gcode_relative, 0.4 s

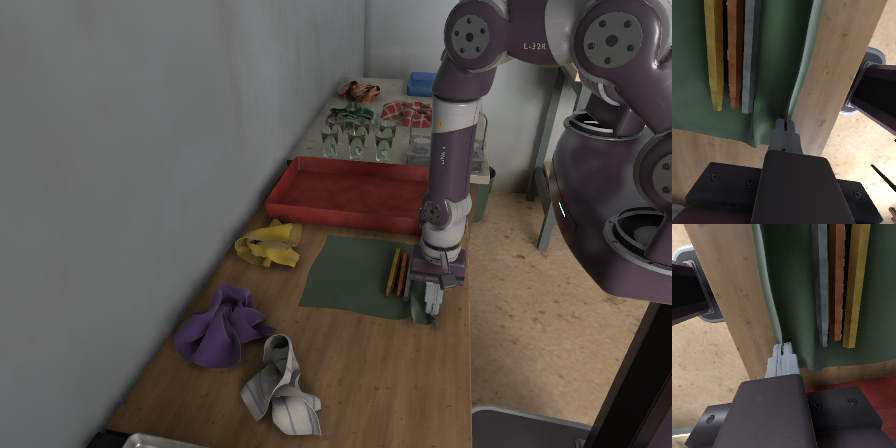R 324 -123 798, 0 0 -100, 100 4 0, 2. L 322 45 797, 0 -1 -100, -100 -3 0, 2. Base. Camera 319 734 1419, 22 -81 -55, -97 -26 -2

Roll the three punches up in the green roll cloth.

T1 G91 G1 X12.5 Y-0.4 Z18.5 A-0.9 B2.4 C-0.1 S0.0
T2 G91 G1 X14.1 Y-0.3 Z19.4 A1.6 B2.7 C0.5 S0.0
